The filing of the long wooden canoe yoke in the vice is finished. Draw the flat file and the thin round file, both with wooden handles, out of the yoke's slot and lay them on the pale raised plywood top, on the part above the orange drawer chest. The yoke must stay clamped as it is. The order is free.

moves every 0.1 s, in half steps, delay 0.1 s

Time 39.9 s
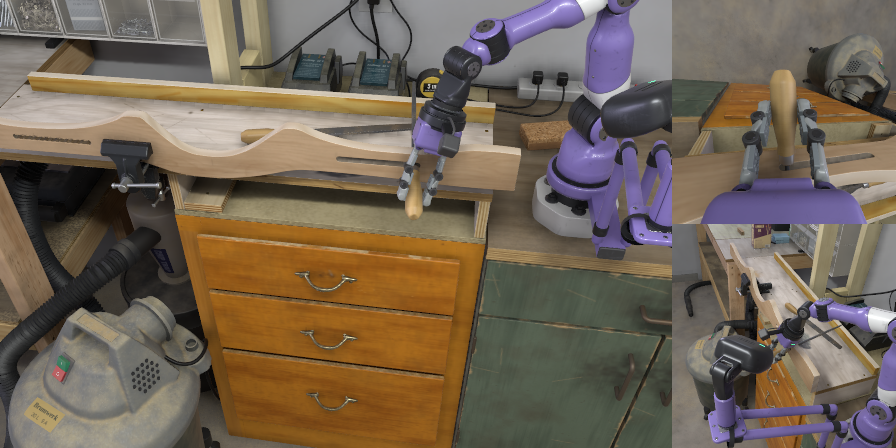C542 R527667453470592474405470502026

R492490461484500503500
R490486438480500502500
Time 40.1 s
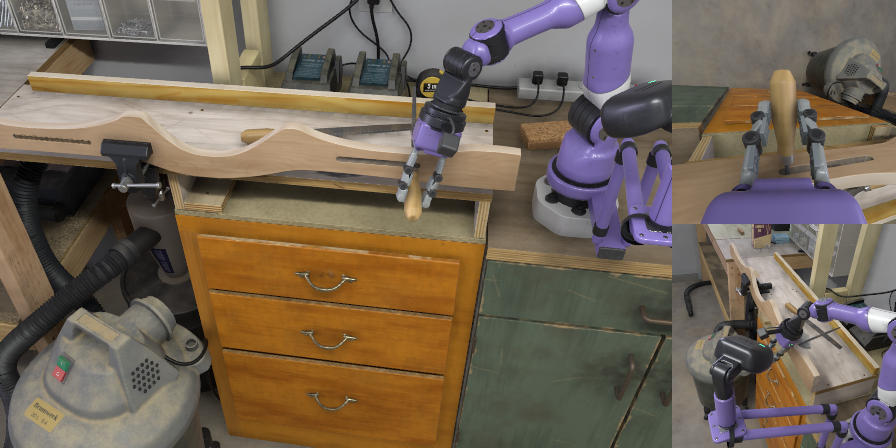C542 R526667450469590470405469504026

R490486424481500499500
R490486411483500499500
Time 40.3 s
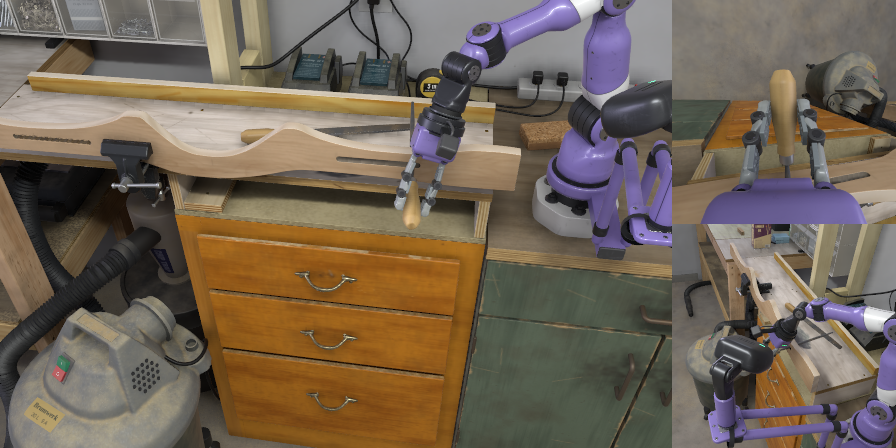C542 R525665443469588463405469507026

R489488407487502500500
R487488408492504500500
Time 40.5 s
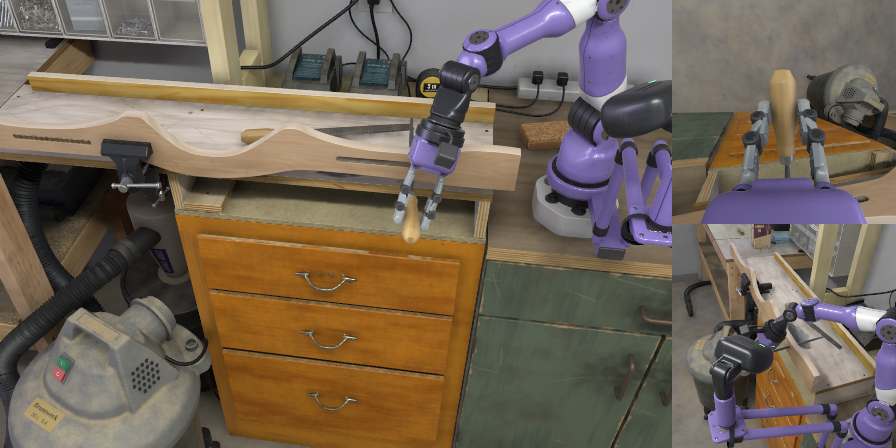C542 R524664433470586459405471509026

R483488409494504502500
R477488411492506502500
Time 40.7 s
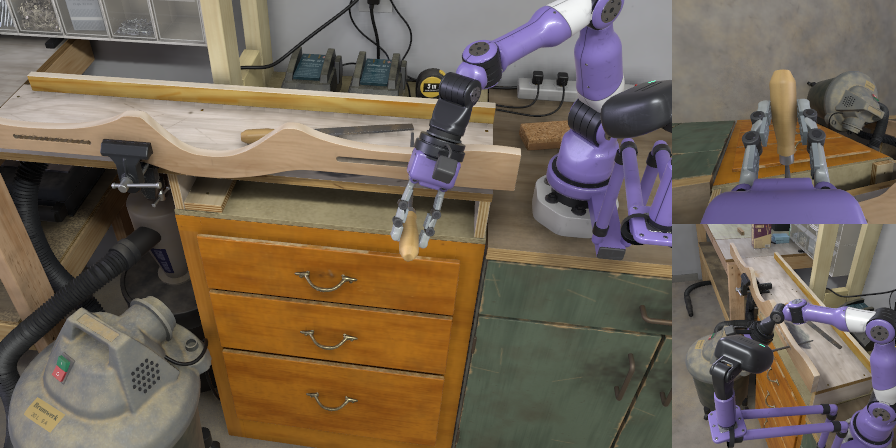C542 R522663423469585457405471511026

R472484412493508504500
R469478417492510507500
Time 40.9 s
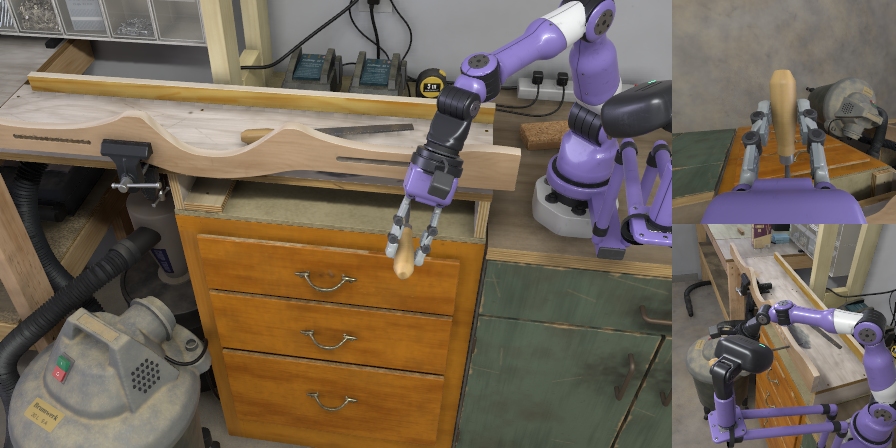C542 R519662413468584456405471514026

R471468431492510509500
R473458452494510508500
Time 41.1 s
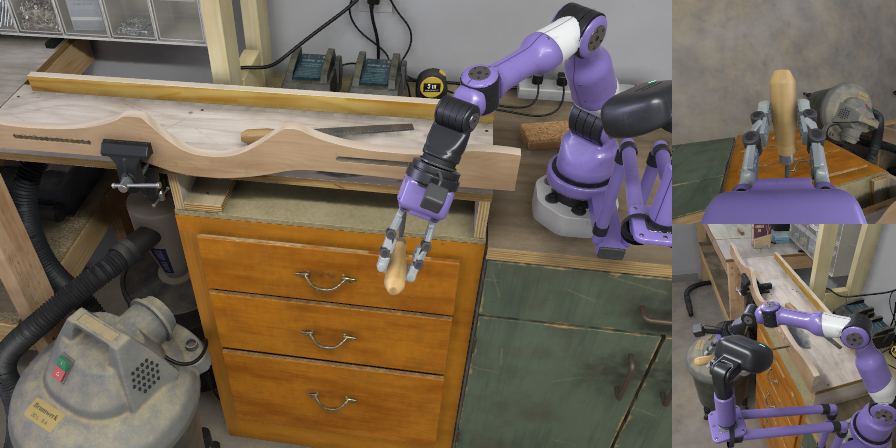C542 R516659405464582456407469518026

R478452490497512505500
R484452524501514502500
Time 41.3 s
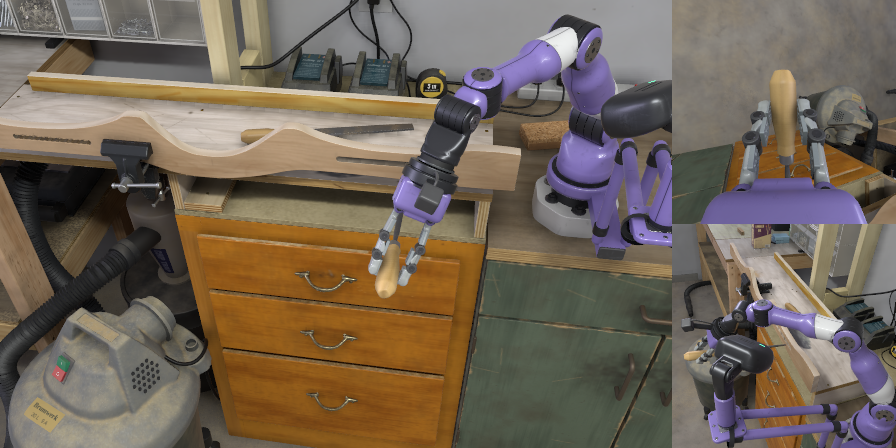C542 R513654401460580456408467522026

R489464534502512499500
R493480527502508499500
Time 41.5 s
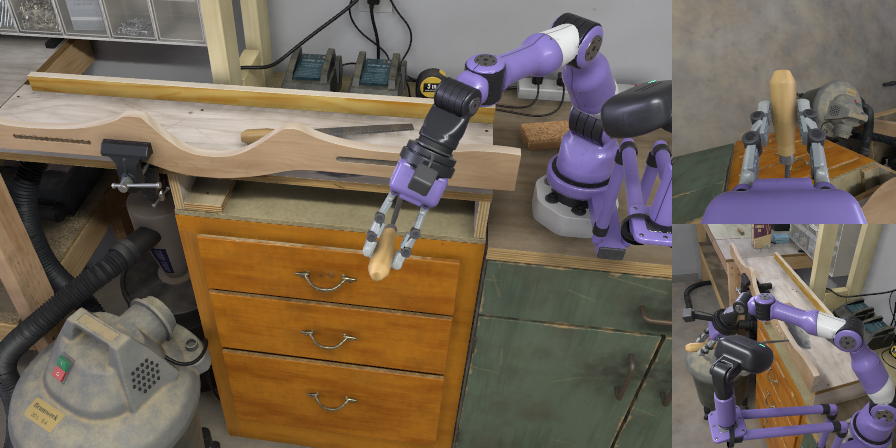C542 R512649404458580458410466527026

R496492516502504499500
hold
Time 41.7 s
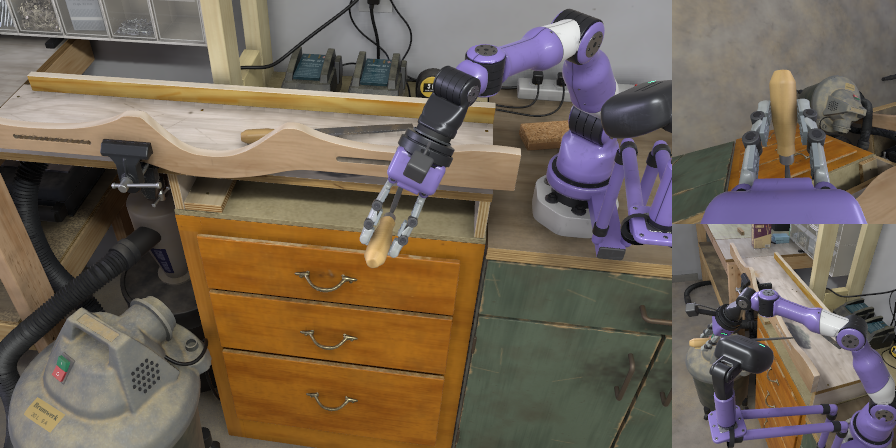C542 R511648407457581460410467529026

hold
hold
R498492513499504498500
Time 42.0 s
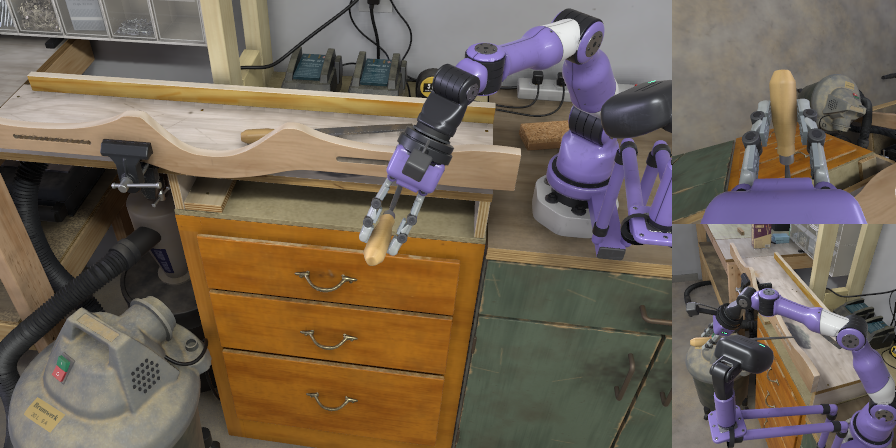C542 R511648407457581460410467529026

R495484531499510498500
R490478557501516498500
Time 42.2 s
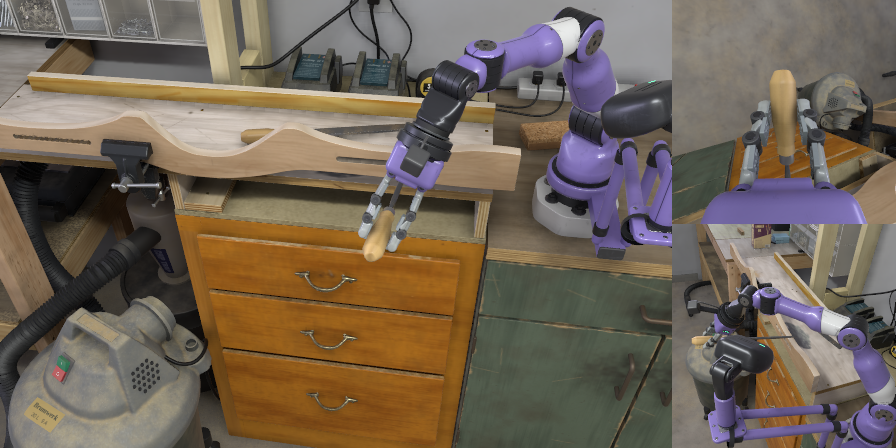C542 R511646409457581461411468532026

R484474580501524496500
R481476597500528494500
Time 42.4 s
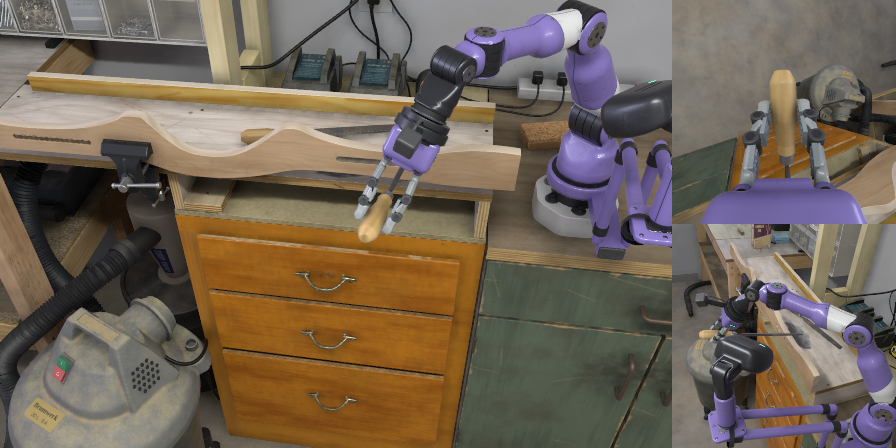C542 R509644416455582464413468538026

R481482604500530494500
R482488608500532494500
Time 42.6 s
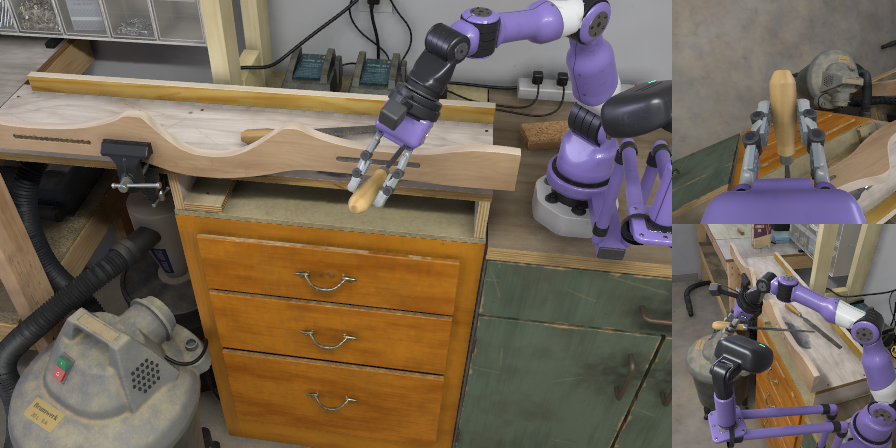C542 R507641427453583469417471547026

R485494609501534496500
R487498610499534496500
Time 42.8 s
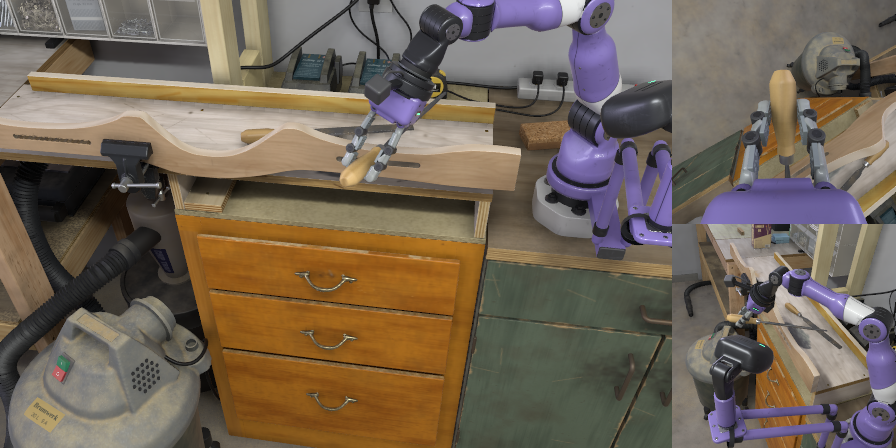C542 R505640439451583474423473557026

R487502610499534496500
R487506610499534496500
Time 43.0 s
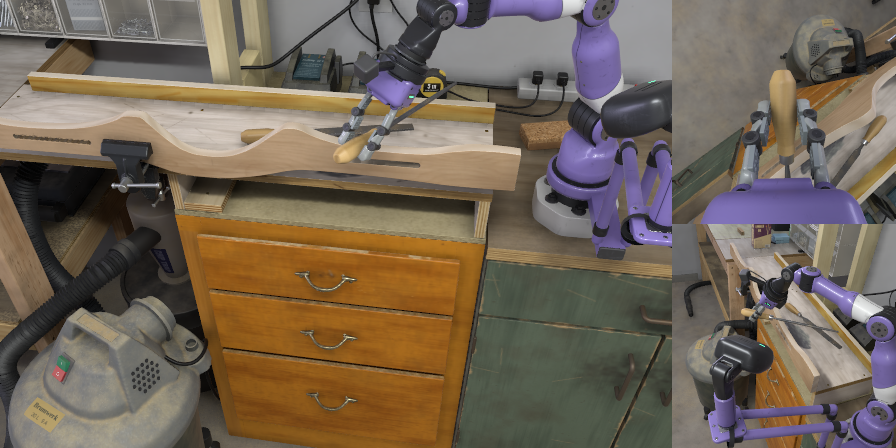C542 R504640451449584479430474567026

R489512610497534497500
R491518609497534497500
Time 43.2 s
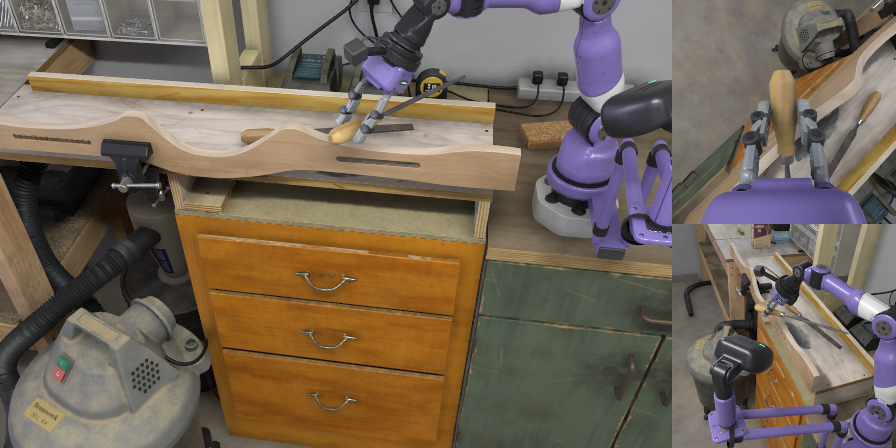C542 R502641463448584485439476575026

R490524607497536497500
R489536603495536497500
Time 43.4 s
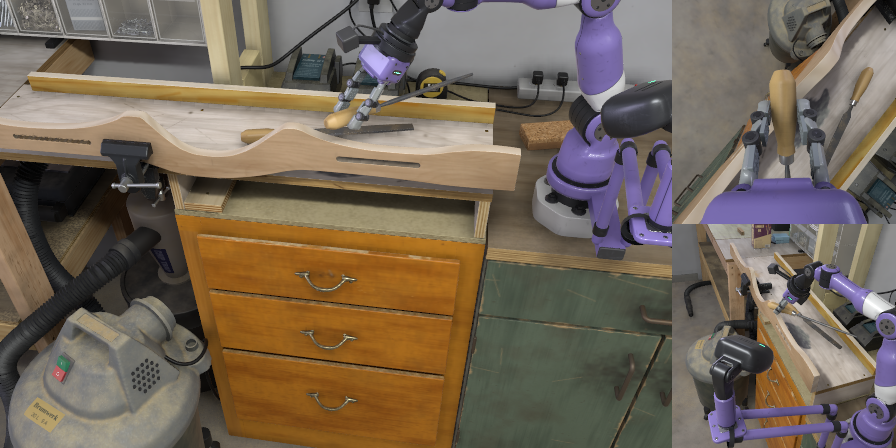C542 R501643475448585490448478583026

R487550596495536497500
R483568582493534496500
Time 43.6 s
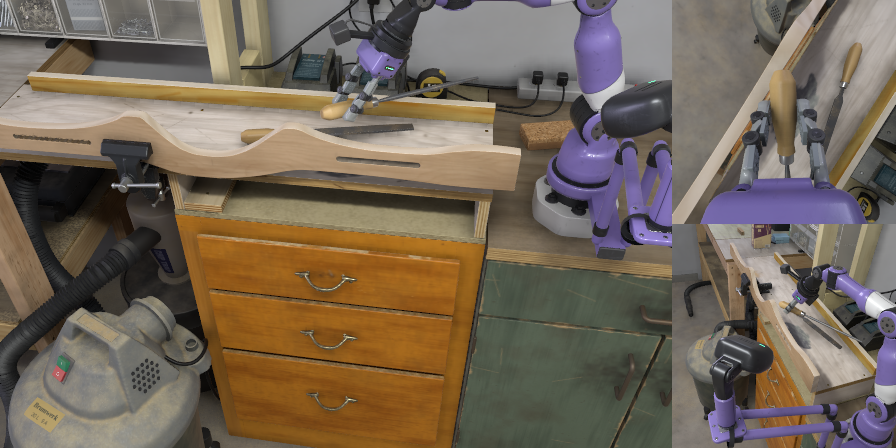C542 R500648486447585495460481590026

R478582567492532494500
R478590552492528494500
